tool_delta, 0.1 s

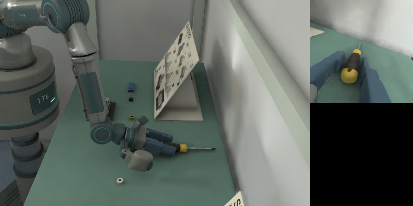R 77 759 910, 92 38 7, 8 1 -100, 44. Camera 1601, 1 53 85, 100 -3 0

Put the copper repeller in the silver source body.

R503500499
